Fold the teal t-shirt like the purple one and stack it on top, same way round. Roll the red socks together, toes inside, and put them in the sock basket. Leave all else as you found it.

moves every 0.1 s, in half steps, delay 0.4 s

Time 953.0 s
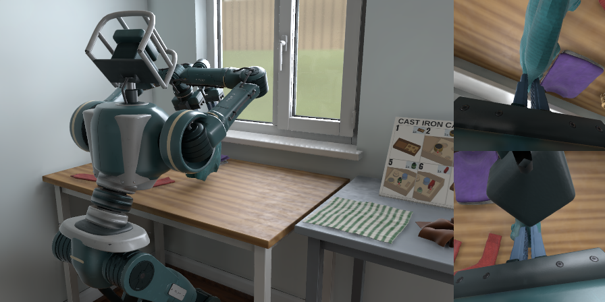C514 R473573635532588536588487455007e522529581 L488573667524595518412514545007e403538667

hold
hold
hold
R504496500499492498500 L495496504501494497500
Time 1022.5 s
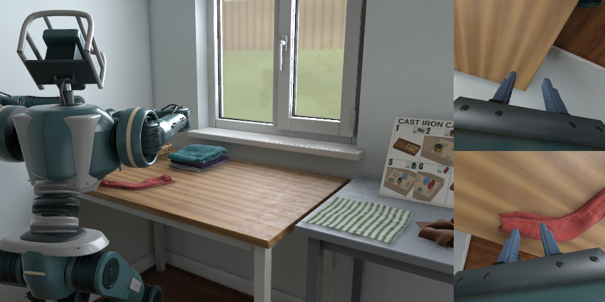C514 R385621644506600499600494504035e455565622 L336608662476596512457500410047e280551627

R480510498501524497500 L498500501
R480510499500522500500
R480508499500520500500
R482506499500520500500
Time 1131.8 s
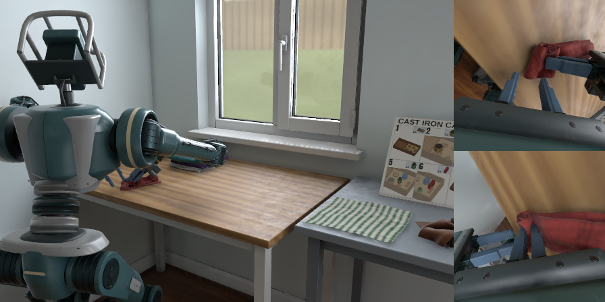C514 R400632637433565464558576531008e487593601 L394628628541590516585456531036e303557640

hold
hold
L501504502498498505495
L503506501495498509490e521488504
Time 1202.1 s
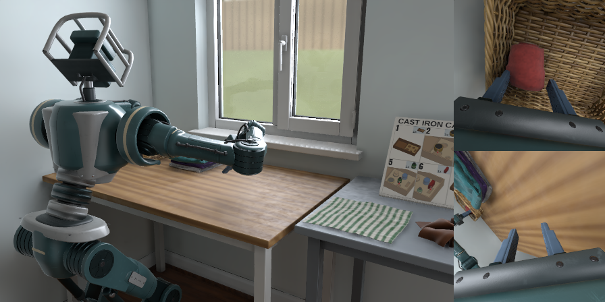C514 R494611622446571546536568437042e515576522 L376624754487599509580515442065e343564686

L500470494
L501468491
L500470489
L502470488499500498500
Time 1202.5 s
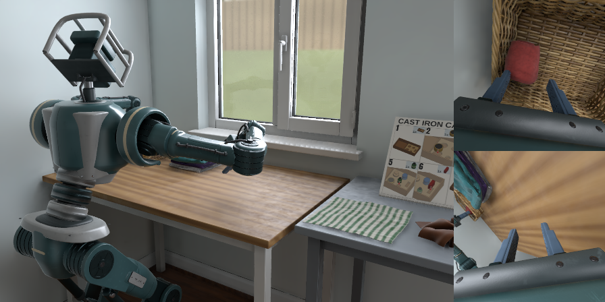C514 R494611621446571546536568437042e515576522 L376618754487599509580515442065e342560686

L501470487497500497500
L500472485496500495500
L499476483
L500480485498500496500
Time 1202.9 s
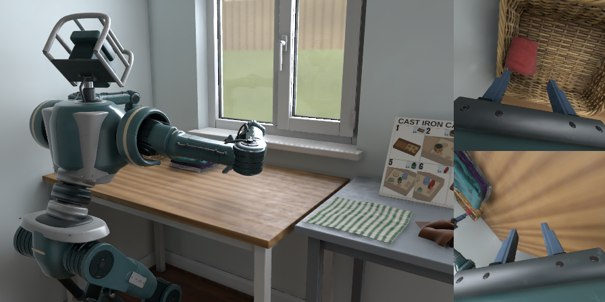C514 R494611622446571546536568437042e515576522 L376611752488599509580515442065e340557686

L501488491
hold
L500500500
hold
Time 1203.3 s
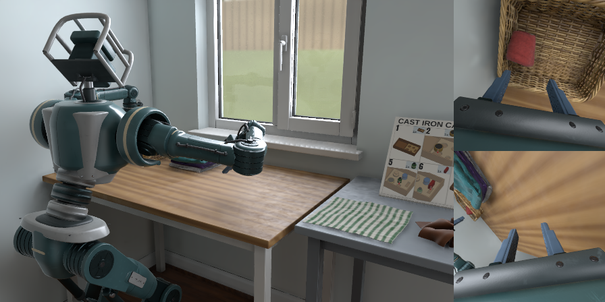C514 R494611622446571546536568437042e515576522 L376606749490599507581512442065e337555685

hold
L501498497
L504494490499496498500
L509488479497494497500
L509484470497494497500
L512482465498492496500
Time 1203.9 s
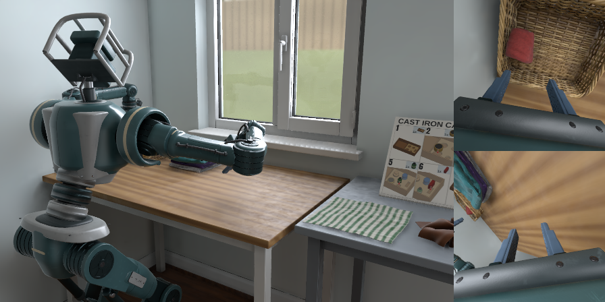C514 R494611621446571546536568437042e515576522 L376604748491599506581511442065e335554685

L515480462498490494500
L516480461496490495500e482484492
L517482456496492495500e482486494
L520482453496490495500
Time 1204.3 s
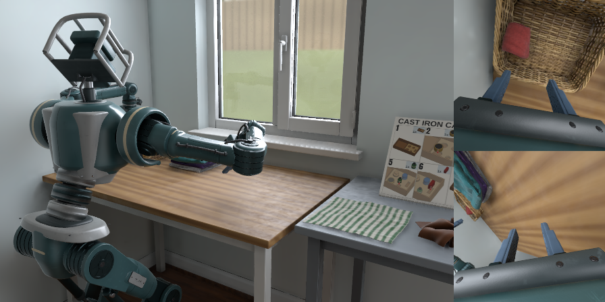C514 R494611622446571546536568437042e515576522 L378602743493600505583508445065e332553684

L523482450496488495500
L526482446496490495500
L525486444496488495500
L527488444499486498500
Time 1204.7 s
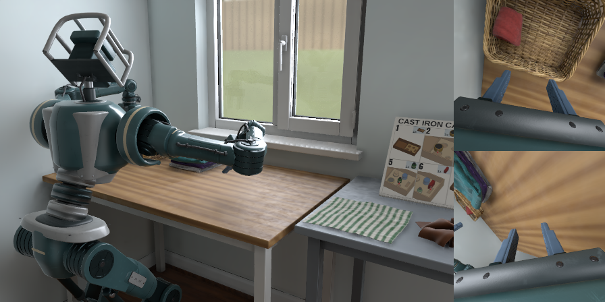C514 R494611621446571546536568437042e515576522 L381598735496600503587505450065e328551683

L528486441500486500500
L530486440498488501500
L530488440498488501500e503484497
L530490440500486500500
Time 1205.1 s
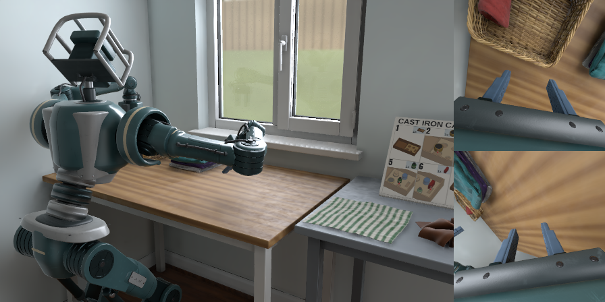C514 R494611621446571546536568437042e515576522 L387594722500600500592500460065e325550682

L531490440499486498500
L532492441497488499500
L530494442498488501500
L529494445500490500500
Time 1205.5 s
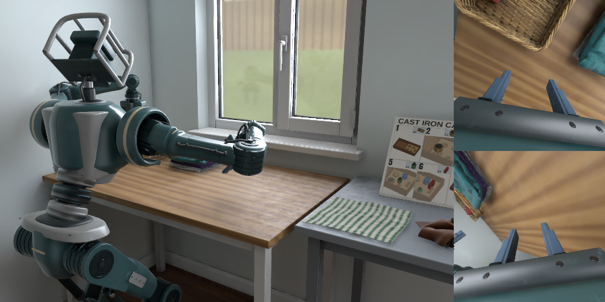C514 R494611622446571546536568437042e515576522 L393591710500600500595501468065e325548681

L529494449500490500500
L526496453498490501500
L525498455498492501500e519486499
L523500460499492498500
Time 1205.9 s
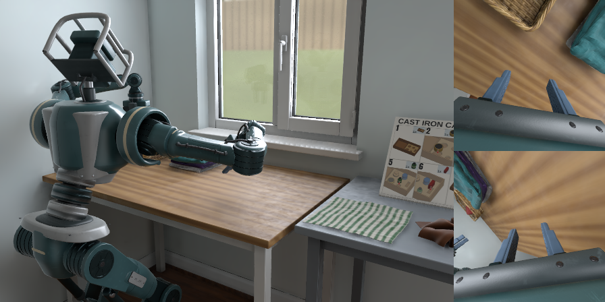C514 R494611622446571546536568437042e515576522 L400589697500600500598500478065e328546682

L512500478
L504500494
hold
L500500500
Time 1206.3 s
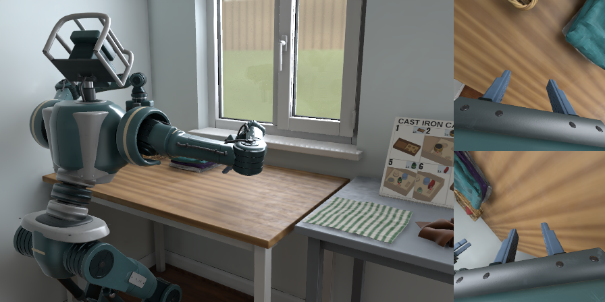C514 R494611622446571546536568437042e515576522 L407588685500600500599500486065e333542682

hold
hold
hold
hold
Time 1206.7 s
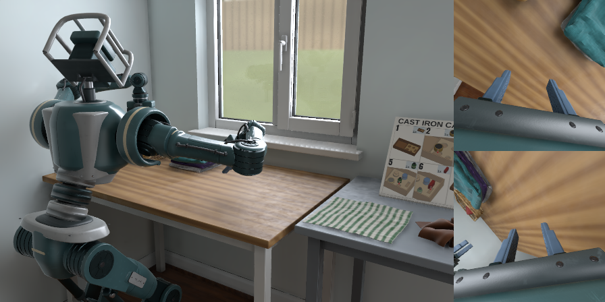C514 R494611622446571546536568437042e515576522 L408588683500600500599500487065e334542682

hold
hold
hold
hold
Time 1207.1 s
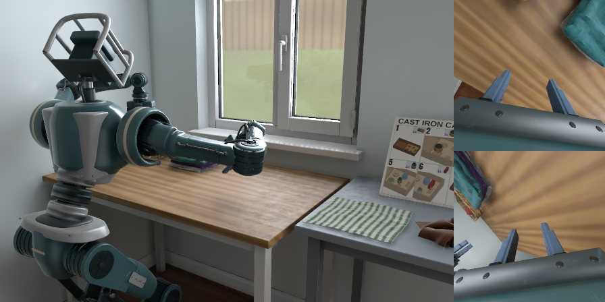C514 R494611622446571546536568437042e515576522 L408588683500600500599500487065e333542682

hold
hold
hold
hold
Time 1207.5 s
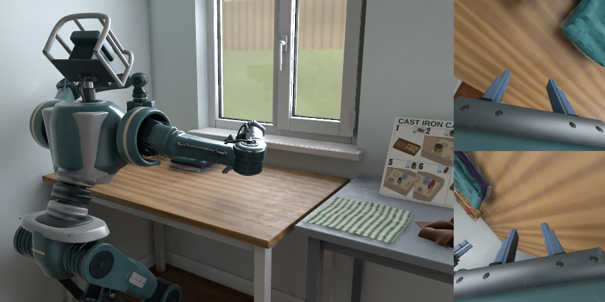C514 R494611621446571546536568437042e515576522 L408588683500600500599500487065e333542682

done
